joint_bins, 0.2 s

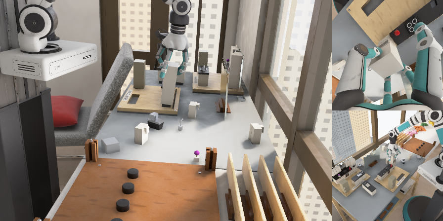R joints -28 25 107 7 53 7, 485 257 175, -11 5 -99, 95 29 -9, 51, tips 0 -34 146, 89 -29 145, 20 26 147, -20 27 146, -100 -32 140. Torso joints 762. Base. Camera 927 -975 518, -33 87 -37, 93 36 4

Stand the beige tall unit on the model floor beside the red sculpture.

121 121 139 118 115 143 59 128 128 128 128 128 128 128 128 128 128 128 128 128 128 128 128 128 128 128
